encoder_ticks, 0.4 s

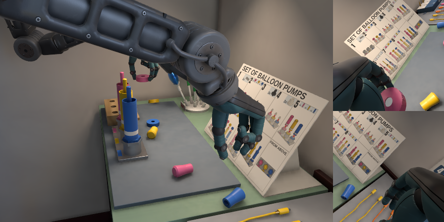R joints 37 79 -60 90 87 -31 -9, 524 -490 1010, -1 0 -100, 96 27 -1, 26, tips 15 26 125, 24 67 126, 6 68 125, -10 40 66. L joints 3 16 -21 114 18 -72 -1, 478 119 988, 0 0 -100, -88 47 0, 44, tips 15 -15 124, 24 -74 125, 6 -75 125, -10 -42 56. Torso joints 532. Base. Camera 281 -912 1285, 25 89 -38, 96 -27 -1
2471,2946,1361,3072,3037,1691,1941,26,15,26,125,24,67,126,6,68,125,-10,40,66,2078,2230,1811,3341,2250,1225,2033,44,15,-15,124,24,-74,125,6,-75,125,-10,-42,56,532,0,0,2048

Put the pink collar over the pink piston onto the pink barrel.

2471,2946,1361,3072,3037,1691,1941,26,15,26,125,24,68,126,6,68,125,-10,40,66,2062,2287,1815,3425,2355,1182,1960,30,17,-40,120,23,-61,122,6,-62,121,-10,-41,56,533,0,0,2048
